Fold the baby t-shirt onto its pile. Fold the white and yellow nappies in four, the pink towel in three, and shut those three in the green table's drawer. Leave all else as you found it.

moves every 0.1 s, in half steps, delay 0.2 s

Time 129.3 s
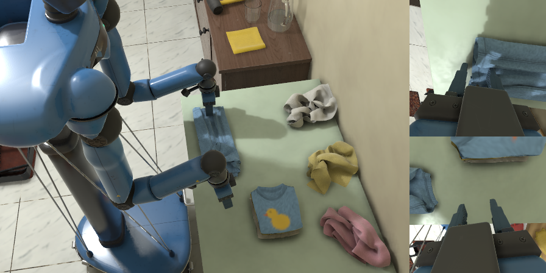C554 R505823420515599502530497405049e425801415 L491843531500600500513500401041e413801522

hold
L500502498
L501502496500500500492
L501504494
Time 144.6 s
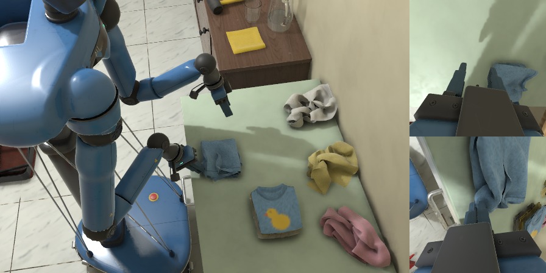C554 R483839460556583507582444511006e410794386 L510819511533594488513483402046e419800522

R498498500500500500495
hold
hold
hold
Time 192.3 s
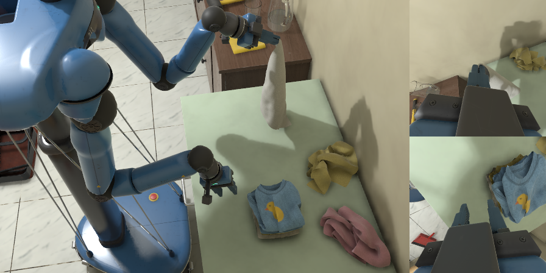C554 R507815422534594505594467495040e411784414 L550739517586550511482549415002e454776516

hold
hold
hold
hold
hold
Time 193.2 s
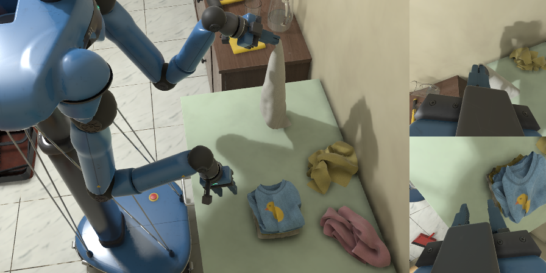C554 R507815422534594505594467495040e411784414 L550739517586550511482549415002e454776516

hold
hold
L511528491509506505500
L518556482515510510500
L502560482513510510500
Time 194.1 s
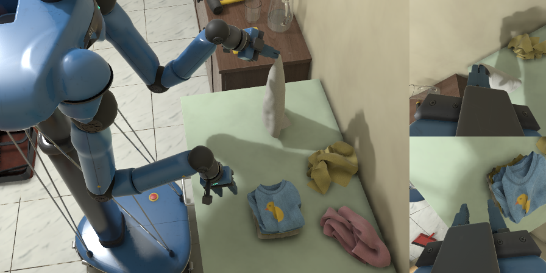C554 R507815422534594505594467495040e411784414 L549753513582556511472556422002e448778516

L441548488505504509500
L447552489503504508500
L449554489503504510500
L449556491504504513500
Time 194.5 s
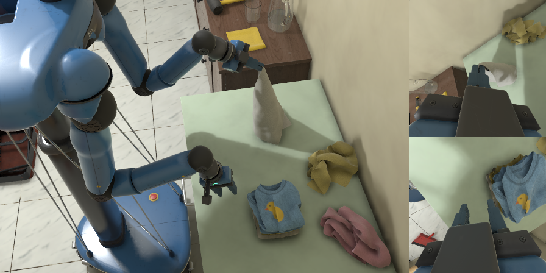C554 R507815422534594505594467495040e411784414 L536764510579561510466557425002e435783517

L449558491504504513500
L449560491502504512500
L447560489502504512500
L447558491502504512500
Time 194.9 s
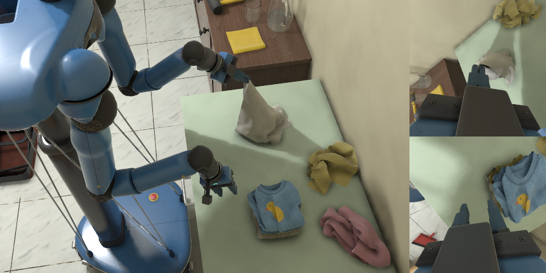C554 R507815422534594505594467495040e411784414 L523778508573568510458555428002e419785520

L449558491502506514500
L449560491502506514500
L449560491502504514500
L451558490502506514500
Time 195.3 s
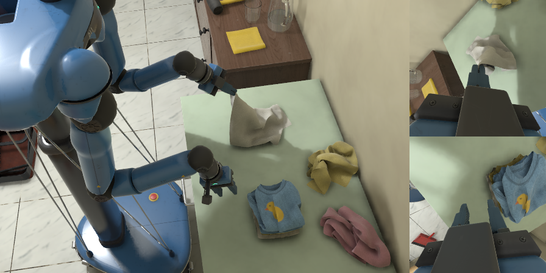C554 R507815422534594505594467495040e411784414 L512791506566575509450552430002e407785524

L451556490502506514500
L451556490502506514500
L451556492502506514500
L451556492502508514500
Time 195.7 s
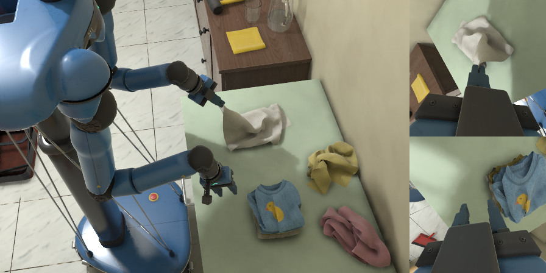C554 R507815422534594505594467495040e411784414 L502802504559580508444548433002e400784527

L451556492502508514500
L453554490502508514500
L453552492502506514500
L451550492502506514500
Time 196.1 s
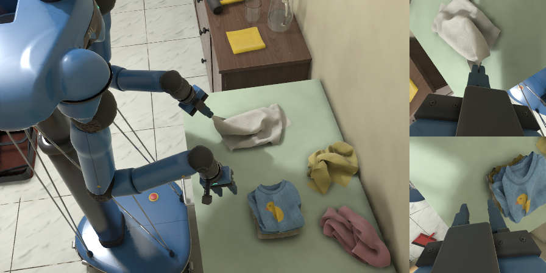C554 R507815422534594505594467495040e411784414 L491815502551586507435543437002e393783532

L449548491500506514500
L444546493500504516500
L444544493498504518500
L442544493498504518500
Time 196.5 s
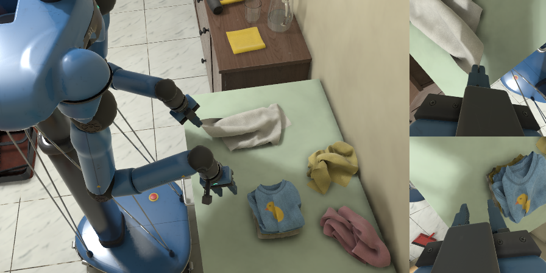C554 R507815422534594505594467495040e411784414 L479827500540591506428535441002e387780538

L445542491498502516500
L448538493500502516500
L456530494498502514500
L474516497499502508500
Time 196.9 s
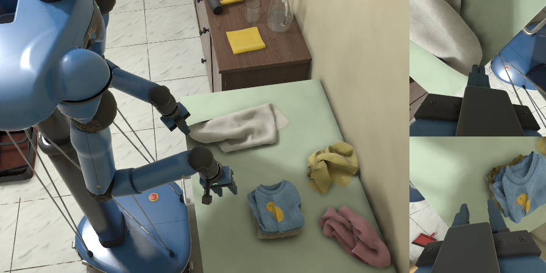C554 R507815422534594505594467495040e411784414 L467836498529596504423526442002e385779542

hold
hold
hold
hold
R500500500502506500500 L482502502498502512500
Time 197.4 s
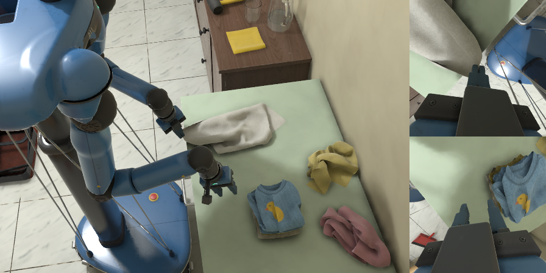C554 R507815422534594505594467495040e411784414 L464838498525597504421523443002e384778543

R500498500504510501500 L463506505497504522500
R500498500504512501500 L455506508497506526500
R500500500504514501500 L455506508496506528500
R500500500504516501500 L461504505497504524500
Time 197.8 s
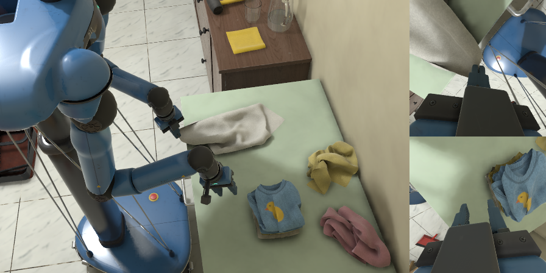C554 R507815422534594505594467490040e411784414 L458839499515599502418514444002e384778543

R500500500506516501500 L471502502498502516510
R498502502508518501500 L484502502499502508508
R496504503508524501500 L494500501499502504523
R493506505510528501500 L496498499
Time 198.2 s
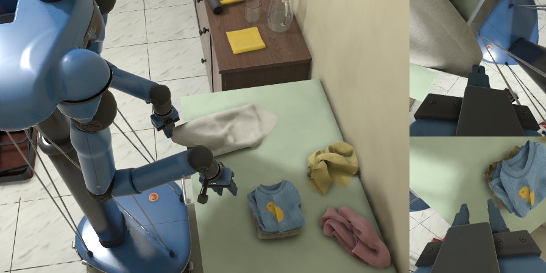C554 R507815422534594505592468477040e411784414 L451840500501600500416501446002e382778541

R491506507510528501500 L498498500500500500523
R489508509510530501500 L498496500
R489510511512530502500 L500494502500500500517
R486510516511530506500 L502482512500506498500
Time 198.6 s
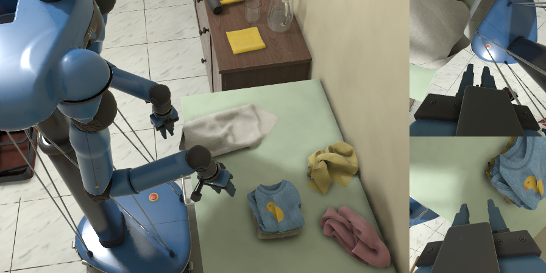C554 R505817424534594504584472453040e409784413 L450840500500600500415500447034e382778541

R483510526509530507500 L507468527502516496500
R480510534509530511500 L512454544503526494500
R477512539508530515497 L519444559503532492500
R479512540506528517500 L522446563503536490500
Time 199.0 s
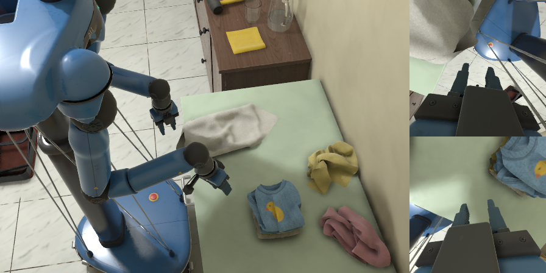C554 R501819429529595504571481433040e408784411 L452833506502600500410502457036e377776538

R481510536504526515500 L526456562503536490500
R484508528505522511500 L535472557505532493500
R487508523503518510500 L544482552505530493500
R490506519503516508500 L552488551505528495500
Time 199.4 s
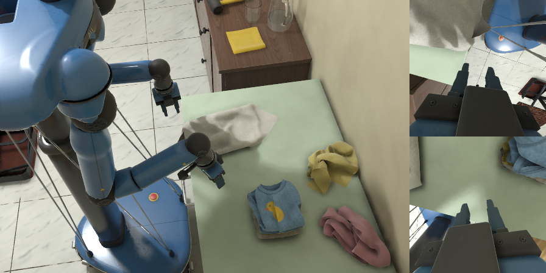C554 R497822437520598502558490419037e412784410 L458824519509600501402509481036e374776525

R490506517503514506500 L562490554505526495500
R488506517501514506500 L570492553507526495500
R488506515501514506500 L574492552507526495500
R490506513501512506500 L576492552505526495500
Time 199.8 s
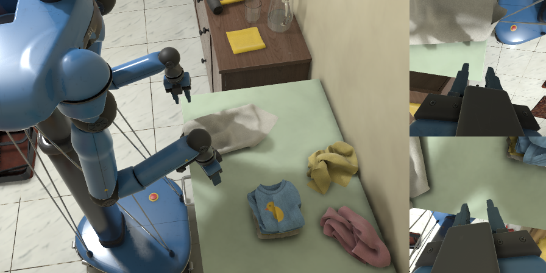C554 R495823441515599502548494413037e414785410 L471821530513599502401513503036e386781518

R492506513501510506500 L576494550505526495500
R492504513501510504500 L573494546507526495500
R493504511501512504500 L567494543507526495500
R493504509501512504500 L558494538507524495500
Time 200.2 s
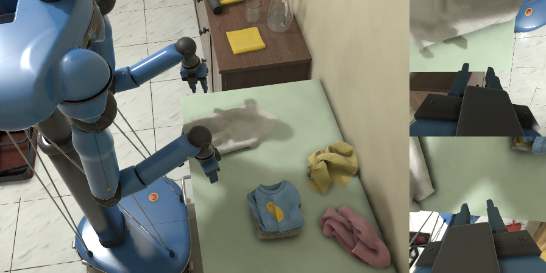C554 R493824444511599501541497409037e416785410 L487820541517598502404516523036e403785519

R493502509501512504500 L549494530506522497500
L528496518504514499500
hold
hold
